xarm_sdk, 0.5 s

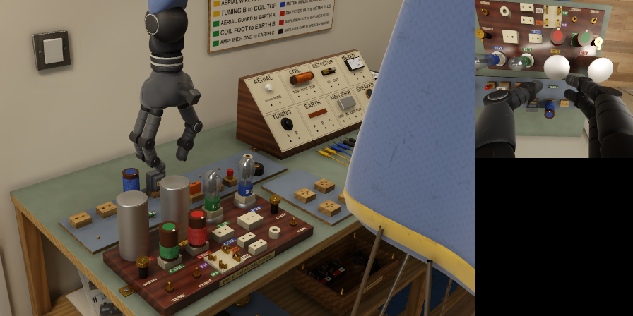R 617 104 197, -2 2 -100, 0 100 2, 41, tips 0 -32 177, 15 31 178, -15 31 178. Base. Camera -166 665 670, 65 -62 -44, -68 -73 4
arm.set_servo_cartesian([616.7, 104.4, 196.5, 178.8, -1.4, 179.9])
arm.set_gripper_position(227)
arm.move_thumb(0.0, -32.2, 176.5)
arm.move_index(15.2, 30.7, 177.8)
arm.move_middle(-15.2, 31.4, 178.4)
base.move(0.0, 0.0, 0.0)

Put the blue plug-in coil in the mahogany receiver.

arm.set_servo_cartesian([741.5, 99.6, 162.6, 179.4, -0.5, 180.3])
arm.move_thumb(0.0, -31.8, 176.6)
arm.move_index(15.2, 30.8, 177.8)
arm.move_middle(-15.2, 31.3, 178.4)
